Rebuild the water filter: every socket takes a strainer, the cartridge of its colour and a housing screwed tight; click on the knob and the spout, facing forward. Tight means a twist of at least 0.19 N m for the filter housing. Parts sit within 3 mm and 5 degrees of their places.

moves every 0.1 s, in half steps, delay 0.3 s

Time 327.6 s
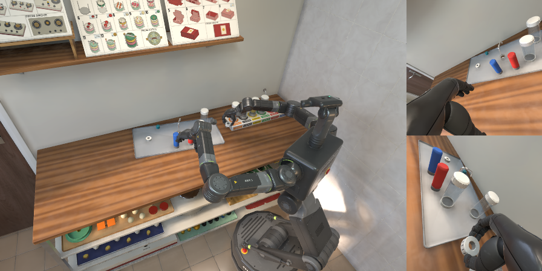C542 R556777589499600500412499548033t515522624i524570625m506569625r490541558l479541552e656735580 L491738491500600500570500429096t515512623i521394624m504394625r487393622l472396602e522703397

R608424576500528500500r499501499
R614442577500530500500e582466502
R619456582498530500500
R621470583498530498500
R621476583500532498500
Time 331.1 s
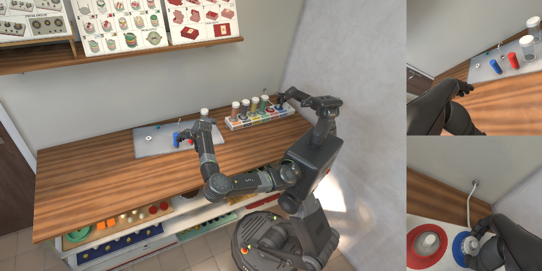C542 R669793670500600500498500600032t515522624i524570625m506569624r490542556l478542551e707732577 L491737491500600500570500429096t515512623i521394624m504394625r487393622l472396602e522703397

R500498498500494500500t499500500i500499500m500499500r500499500
R498498498500492500500t500499500i500501500m500501500
R498498498500492500500t500499500i500502500m500502500
R500500498500492500500t500499500i500503500m500503500
R500496498500494500500t500498500i500503500m500503500
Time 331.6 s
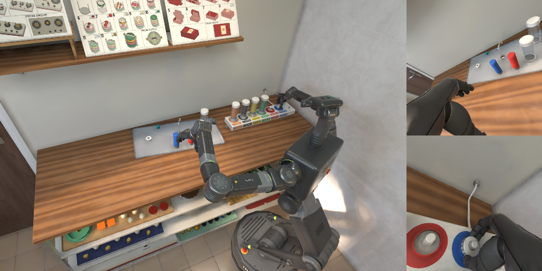C542 R669793670500600500495500600035t515520625i524570625m506569625r490543556l478542551e708732577 L491737491500600500570500429096t515512623i521394624m504394625r487393622l472396602e522703397

R498478498500496500500t500494500i500506500m500509501r500500503l500498503
R496452499t500495500m500511501r500499504
R486422497i500504500m500506501r500497504l501498506
R471402491m500501500r500499505l500500504
R448394484r500500504l500500503
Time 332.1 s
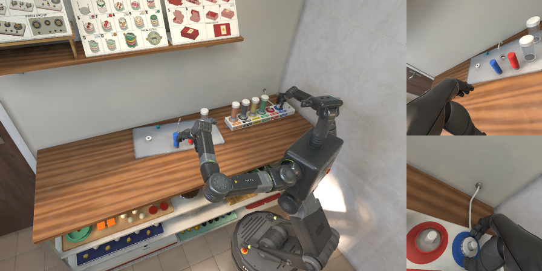C542 R668791670500600500490500600046t515516625i524577625m506576625r490542558l478541552e708731577 L491737491500600500570500429096t515512623i521394624m504394625r487393622l472396602e522703397

R426392481500502500500r500501503l500500502
R413394478r500500502
R409398477r500500502l501500501e450468520
R407402477500502500500l501500501
R401410476r500500501
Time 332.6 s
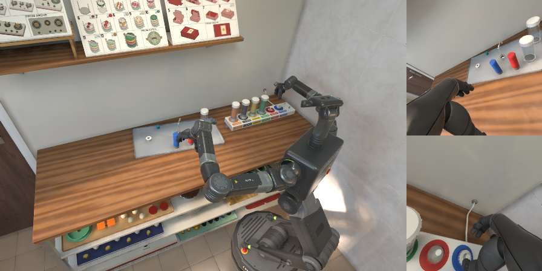C542 R657767667500600500491500600051t515514624i524579625m506580625r490541564l478540558e707726578 L491737491500600500570500429096t515512623i521394624m504394625r487393622l472396602e522703397

R391438473500502500500l500499501
R381464471500502500500
R387494472
R405512476500502500500
R435524481
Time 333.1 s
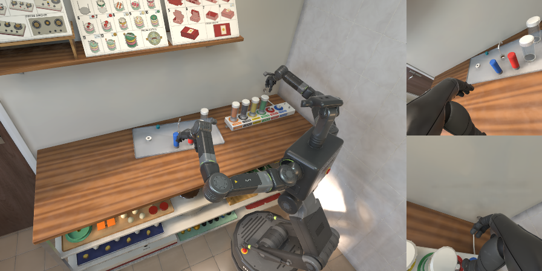C542 R635748662499600500492500600051t515514624i524579625m506580625r490540566l479539559e691719583 L491737491500600500570500429096t515512623i521394624m504394625r487393622l472396602e522703397

R462526487
R483516494
R497506497
hold
hold
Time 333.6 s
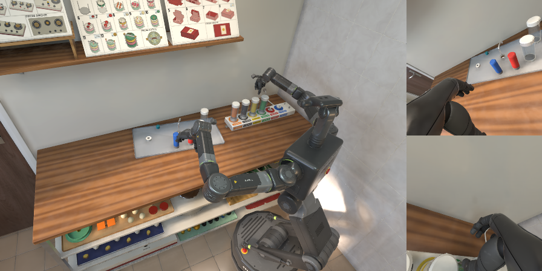C542 R614751657500600500494500600051t515514624i524579625m506580625r490540566l478539560e677720584 L491738491500600500570500429096t515512623i521394624m504394625r487393622l472396602e522703397

hold
B502503502
B506513508
B512528517
B518541526
B522550532
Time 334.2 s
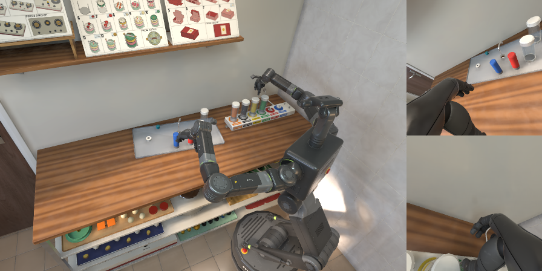C542 R613752657499600500493500600051t515514624i524579625m506580625r490540566l478539560e676721584 L491737491500600500570500429096t515512623i521394624m504394625r487393622l472396602e522703396

B523554534
B522552532
B519545528
B515534521
B509520513
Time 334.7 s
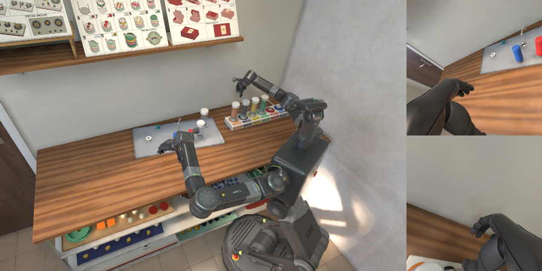C542 R578752646499600500485500599051t515514624i524579625m506580625r490540566l478539560e642720578 L470738470500600500576500435096t515512623i521394624m504394625r487393622l472396602e507704376

B504509506
B506510507
B514521514
B523535523
B528545529
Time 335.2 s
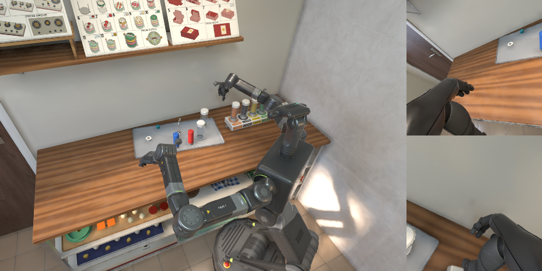C542 R544752632500600500477500597051t515514624i524579625m506580625r490540566l478539560e619721571 L451738449500600500581500441096t515512623i521394624m504394625r487393622l472396602e497703361

B531549531
B531549532
B527543528
B522535523
R513498505 B515523515
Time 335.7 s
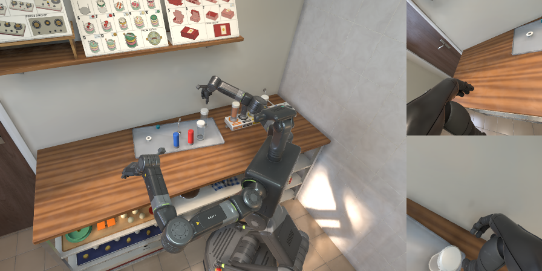C542 R514752621499600500470500595051t515514624i524579625m506580625r490540566l478539560e587720564 L434738431500600500585499447096t515512623i521394624m504394625r487393622l472396602e484704344

B507511507
B507508506
B514514512
B525526521
B534536529
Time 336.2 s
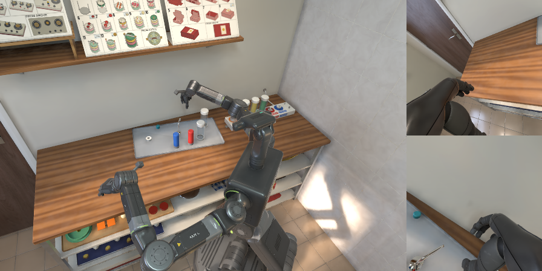C542 R478752604500600500463500593051t515514624i524579625m506580625r490540566l478539560e562721555 L414738408501600500589500455096t515512623i521394624m504394625r487393622l472396602e474703328

B539542532
B539543533
B536540531
B530533526
B522523518
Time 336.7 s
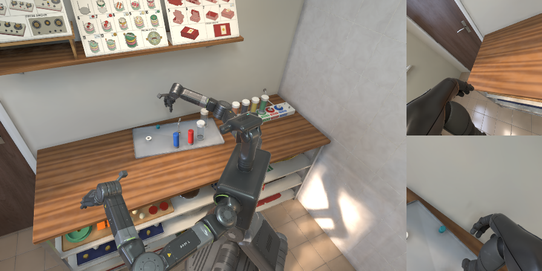C542 R446752590499600500455500589051t515514624i524579625m506580625r490540566l478539560e532721547 L398738389500600500592499462096t515512623i521394624m504394625r487393622l472396602e464704314

B511512509
hold
hold
hold
hold
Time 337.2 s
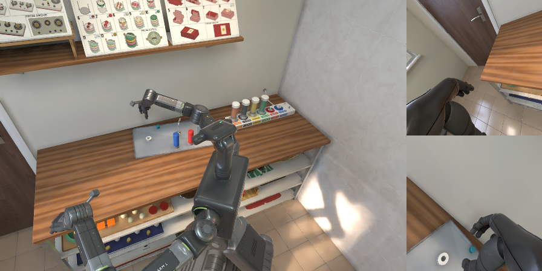C542 R414752572500600500448500586051t515514624i524579625m506580625r490540566l478539560e504721537 L382738368501600500595500469096t515512623i521394624m504394625r487393622l472396602e454703299

hold
hold
hold
hold
hold
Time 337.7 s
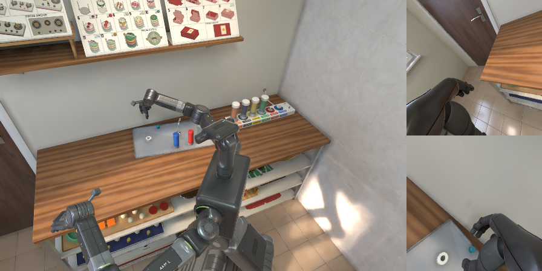C542 R414752572500600500448500585051t515514624i524579625m506580625r490540566l478539560e504721536 L383737368500600500595500469096t515512623i521394624m504394625r487393622l472396602e454703299

hold
R502520498
R502546498
R504580499
R504604501
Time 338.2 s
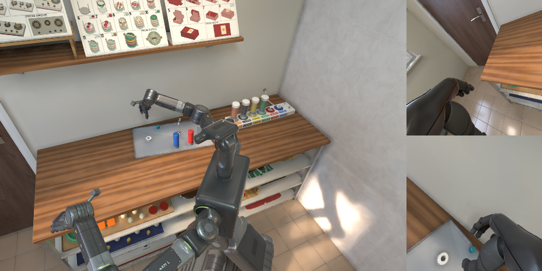C542 R415752572500600500448500585051t515514624i524579625m506580625r490540566l478539560e504721536 L383737368500600500595500469096t515512623i521394624m504394625r487393622l472396602e454703299

R504624501
R504632499
R504626499e502546492
R502606498e498538489
R502578498e496528491
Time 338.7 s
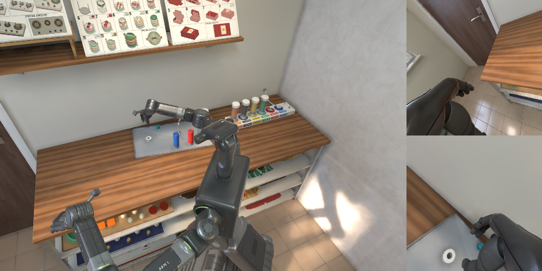C542 R415772572500600500448500585051t515514624i524579625m506580625r490540566l478539560e506730537 L383737368500600500595500469096t515512623i521394624m504394625r487393622l472396602e454703299

R503554497
R502526498
R502508500
hold
hold
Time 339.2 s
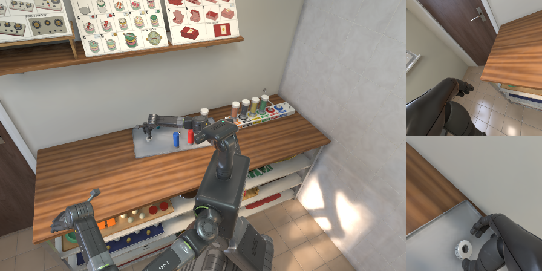C542 R415797572500600500448500585051t515514624i524579625m506580625r490540566l478539560e506739535 L383737368500600500595500469096t515512623i521394624m504394625r487393622l472396602e454703299

hold
R502510498
R502522498
R504528499
R502522500
R502514498
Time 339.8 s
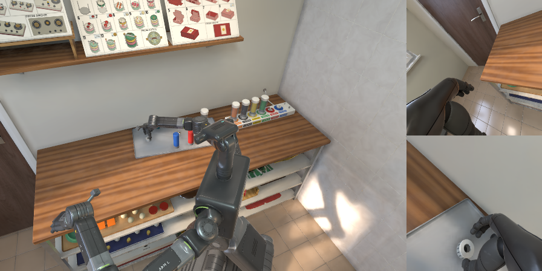C542 R415799572500600500448500585051t515514624i524579625m506580625r490540566l478539560e505740534 L383737368500600500595500469096t515512623i521394624m504394625r487393622l472396602e454703299

hold
hold
hold
hold
Rt500503500i500497500m500497500
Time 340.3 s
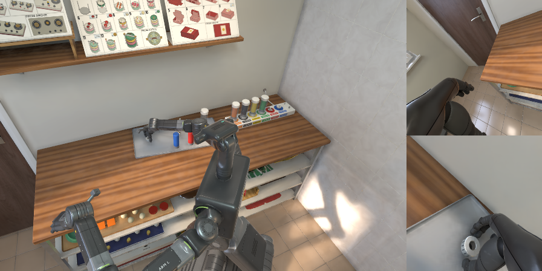C542 R415804572500600500448500585051t515514624i524579625m506580625r490540566l478539560e505742533 L383737368500600500595500469096t515512623i521394624m504394625r487393622l472396602e454703299

Rt500505500i500495500m500495500
Rt500505500i500495500m500495500
Rt500505500i500495500m500495500
Rt500504500i500495500m500495500
Rt500504500i500495500m500495500
Rt500500499i500495500m500495500
Rt500503500i500499500m500499500
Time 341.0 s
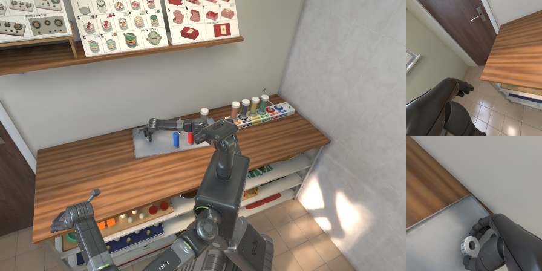C542 R415804572500600500448500585038t515520625i524573625m506573625r490540566l478539560e505742533 L383737368500600500595500469096t515512623i521394624m504394625r487393622l472396602e454703299

Rt501511498i499497499m500497499r500500498l500501498
Rt501519496i499495498m500495498r500500497l501500497
R502494500t501519496i499492498m500493497r500500497l501501497
R510476502i499490498m500491497r500500497l501501497
R519452506r500500497
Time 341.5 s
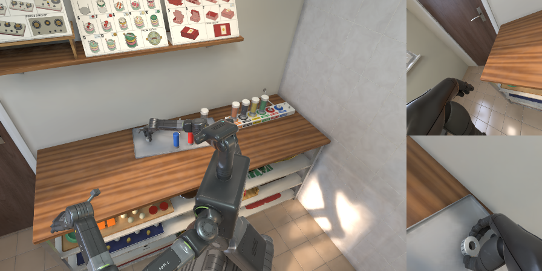C542 R415804572500600500448500585034t515521624i524570625m506570625r490540565l478539559e505742533 L383737368500600500595500469096t515512623i521394624m504394625r487393622l472396602e454703299

R540428513500502500500r500500497l500500498
R563416520i499491498r500500497l500500498
R590412529500504500500
R607416534t502518496r500501497l500501498e604456538
R617422537498504500500e610454531
